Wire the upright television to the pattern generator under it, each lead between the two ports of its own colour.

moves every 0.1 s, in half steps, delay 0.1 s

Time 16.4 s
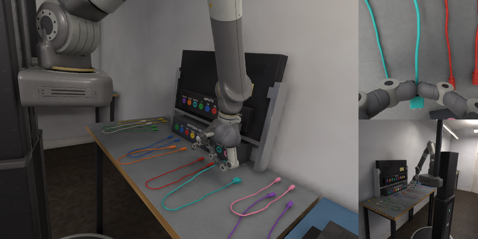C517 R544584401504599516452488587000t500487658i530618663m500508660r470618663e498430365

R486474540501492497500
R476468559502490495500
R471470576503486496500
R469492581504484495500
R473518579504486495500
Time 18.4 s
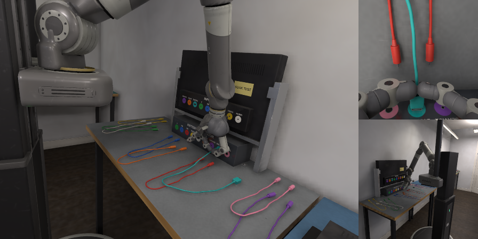C517 R544588435507598518438490578000t500487658i530616665m500508660r470616665e505434389

R508500507
hold
Rt500504498m500494496
R506498506m500493496
R504498507500498500500t500505498m500492496
R502498508500494500500t500505497m500491495
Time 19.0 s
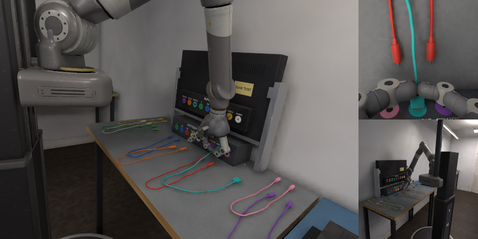C517 R545588435507598518438490578000t500487658i530616665m500508660r470616665e505434389

R502498508502490499500t500506497
R506498510m500490494
R509498511
R513498511t500508496i500502498m500489493r500502498
R517498514
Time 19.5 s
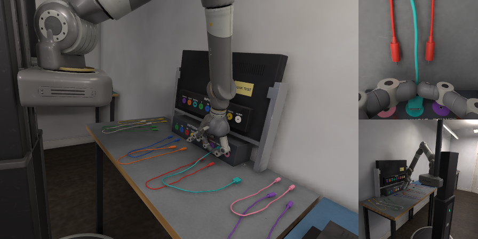C517 R544588436506598519435490575000t500487658i530616665m500508660r470616665e505435388

R518498515t500508495m500487492
R518496520
R520496523t500509495i500504497m500486491r500504497
R522496522
R519498517t500510494i500503497m500484490r500503497
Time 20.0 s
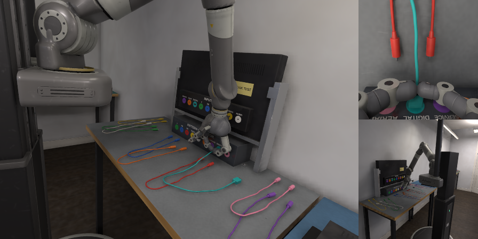C517 R546588437506598519435489575000t500487658i530614666m500508660r470614666e506436388

hold
Rt500511493i500501499m500483489r500501499
hold
R518498515t500512493i500504497m500482488r500504497
R508496507
